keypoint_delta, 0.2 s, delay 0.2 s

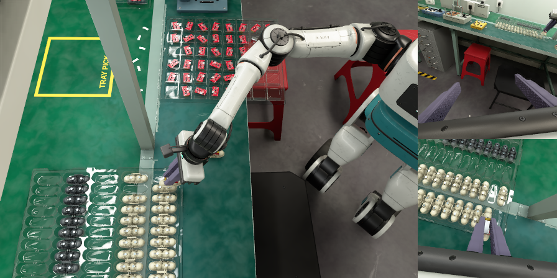R -100 976 354, -43 90 -6, -15 0 99, 13. L 720 912 32, -83 53 -17, -35 -27 90, 128. Camera 1811, 1 90 44, 100 -1 0

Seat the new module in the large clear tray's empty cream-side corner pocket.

R474517521494499525503499500 L500500500
